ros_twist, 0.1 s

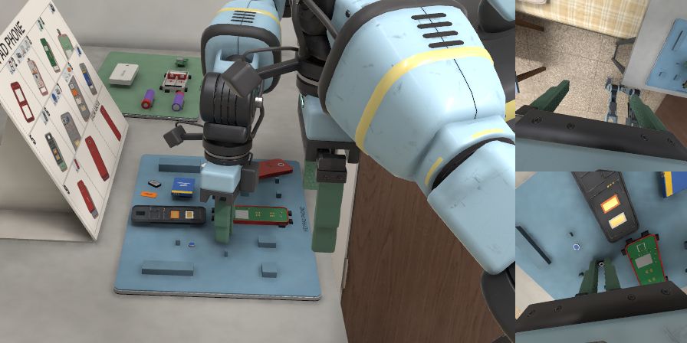R 466 -74 823, -1 0 -100, -23 -97 0, 13. L 381 300 1076, 0 0 -100, 0 -100 0, 110. Base. Camera 479 1017 1467, -5 -89 -45, -100 2 6

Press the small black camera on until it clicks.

right_twist: {linear: {x: 0.000, y: 0.000, z: 0.000}, angular: {x: 0.00, y: 0.00, z: 0.00}}
right_gripper: {position: 0.011}
left_twist: {linear: {x: 0.000, y: 0.000, z: 0.000}, angular: {x: 0.00, y: 0.00, z: 0.00}}
left_gripper: {position: 0.110}
cmd_vel: {linear: {x: 0.000, y: 0.000}, angular: {z: 0.00}}
